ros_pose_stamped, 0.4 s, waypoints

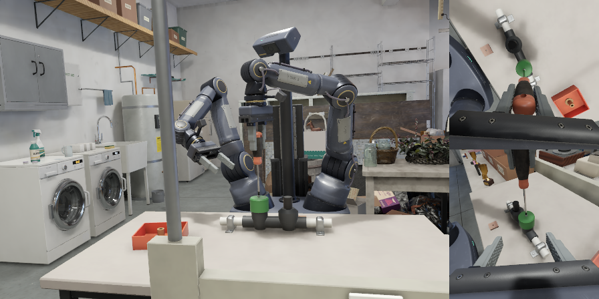R 353 -196 188, 38 76 -53, 90 -45 0, 77. L 426 -66 264, 0 0 -100, 86 -51 0, 32. Base. Camera 1521 81 373, -97 -22 -10, -22 97 -5
right_pose: {position: {x: 0.3530, y: -0.1956, z: 0.1885}, orientation: {x: -0.744, y: -0.460, z: -0.411, w: 0.257}}
right_gripper: {position: 0.0770}
left_pose: {position: {x: 0.4264, y: -0.0662, z: 0.2639}, orientation: {x: 0.868, y: 0.496, z: -0.001, w: 0.001}}
left_gripper: {position: 0.0319}
base: {forward: 0.0000, left: 0.0000, turn_left: 0.000}

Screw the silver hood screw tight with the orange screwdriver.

right_pose: {position: {x: 0.3530, y: -0.1957, z: 0.1886}, orientation: {x: -0.744, y: -0.460, z: -0.411, w: 0.257}}
left_pose: {position: {x: 0.4285, y: -0.0682, z: 0.2611}, orientation: {x: 0.999, y: 0.048, z: -0.001, w: 0.001}}
left_gripper: {position: 0.0238}
base: {forward: 0.0001, left: -0.0001, turn_left: -0.001}
